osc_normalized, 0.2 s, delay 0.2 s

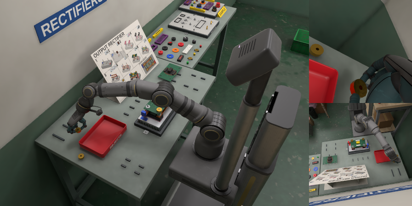R 606 269 62, 0 0 -100, 44 90 0, 12, tips 14 21 91, 14 56 92, 5 37 57. Base. Camera -86 776 1032, 35 -61 -71, -87 -49 0

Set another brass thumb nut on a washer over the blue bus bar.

[-0.110, -0.337, 0.086, -0.005, 0.005, 0.155, 1.00, 0.000, 0.000, 0.000, 0.000, 0.000, 0.000, 0.000, 0.000, -0.009, 0.000, 0.000, 0.000]
